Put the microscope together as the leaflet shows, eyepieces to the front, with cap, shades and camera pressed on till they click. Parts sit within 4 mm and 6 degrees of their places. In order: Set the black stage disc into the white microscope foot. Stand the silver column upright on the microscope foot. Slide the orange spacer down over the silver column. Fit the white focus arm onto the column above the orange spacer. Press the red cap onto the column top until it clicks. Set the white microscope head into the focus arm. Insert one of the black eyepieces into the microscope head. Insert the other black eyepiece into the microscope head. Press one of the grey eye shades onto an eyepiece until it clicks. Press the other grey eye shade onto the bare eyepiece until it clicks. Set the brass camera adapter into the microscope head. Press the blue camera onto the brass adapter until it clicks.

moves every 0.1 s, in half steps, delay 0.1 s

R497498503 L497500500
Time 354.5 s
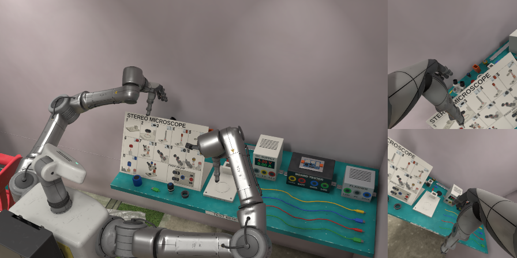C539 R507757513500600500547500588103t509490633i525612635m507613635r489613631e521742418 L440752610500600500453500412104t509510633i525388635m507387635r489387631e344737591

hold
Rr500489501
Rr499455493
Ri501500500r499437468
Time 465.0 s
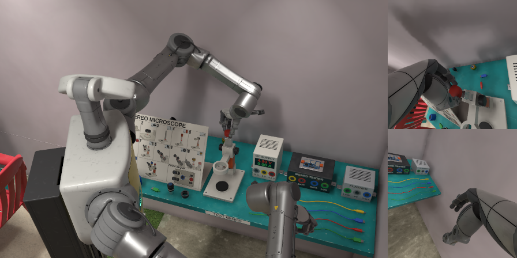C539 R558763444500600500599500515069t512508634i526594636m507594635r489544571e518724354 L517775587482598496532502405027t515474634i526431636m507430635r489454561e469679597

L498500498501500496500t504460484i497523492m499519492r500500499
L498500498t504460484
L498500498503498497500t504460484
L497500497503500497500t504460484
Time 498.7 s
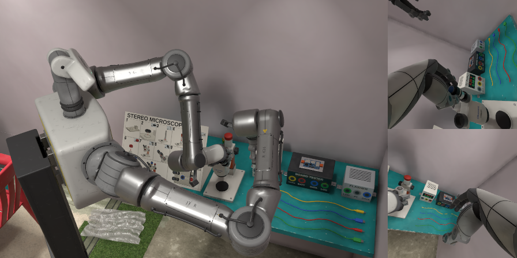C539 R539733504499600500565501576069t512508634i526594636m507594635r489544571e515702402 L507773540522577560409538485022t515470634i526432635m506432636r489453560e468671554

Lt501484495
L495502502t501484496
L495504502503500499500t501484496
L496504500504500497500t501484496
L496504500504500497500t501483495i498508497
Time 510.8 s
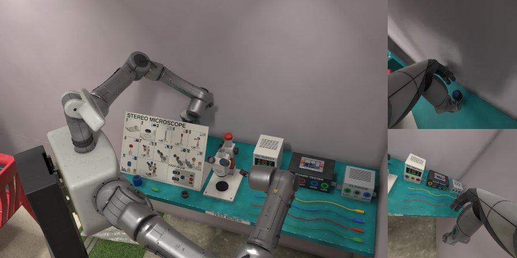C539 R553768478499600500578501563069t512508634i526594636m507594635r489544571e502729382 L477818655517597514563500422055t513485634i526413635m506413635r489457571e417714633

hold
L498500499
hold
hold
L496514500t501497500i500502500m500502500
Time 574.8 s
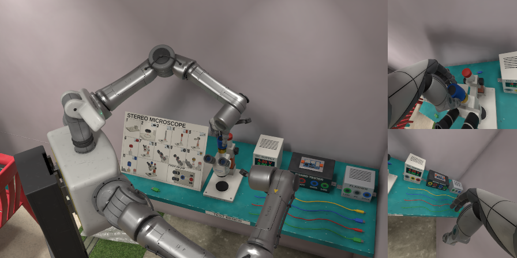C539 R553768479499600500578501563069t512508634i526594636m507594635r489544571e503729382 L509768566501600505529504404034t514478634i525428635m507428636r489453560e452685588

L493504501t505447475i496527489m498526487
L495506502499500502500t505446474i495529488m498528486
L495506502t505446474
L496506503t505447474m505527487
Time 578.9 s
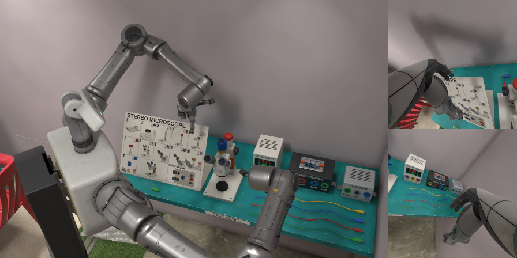C539 R553768479499600500578501563069t512508634i526594636m507594635r489544571e503729382 L474758586500600501530501404089t510502634i526396635m506397635r489457571e423673614

L463496524
L474498516
L481500510
L485500508
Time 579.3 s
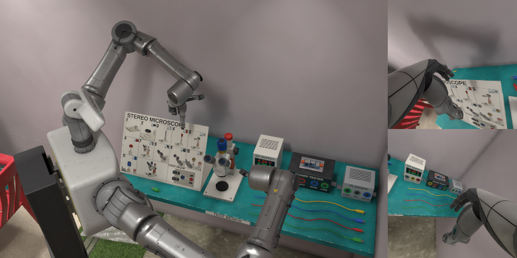C539 R553768479499600500578501563069t512508634i526594636m507594635r489544571e503729382 L466757591500600501529501404089t510502634i526396635m506397635r489457571e414673619

L488500505
hold
hold
L497500501
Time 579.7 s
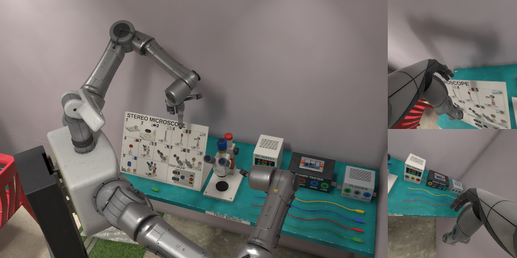C539 R553768479499600500578501563069t512508634i526594636m507594635r489544571e503729382 L464757592500600501530501404089t510502634i526396635m506397635r489457571e412673620

hold
hold
hold
hold
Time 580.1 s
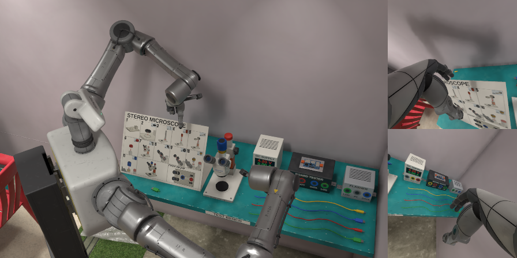C539 R553768479499600500578501563069t512508634i526594636m507594635r489544571e503729382 L464757592500600501530501404089t510502634i526396635m506397635r489457571e412673620

hold
hold
hold
hold
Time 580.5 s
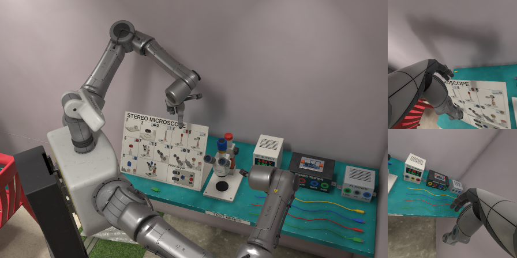C539 R553768479499600500578501563069t512508634i526594636m507594635r489544571e503729382 L464757592500600501530501404089t510502634i526396635m506397635r489457571e412673620

done
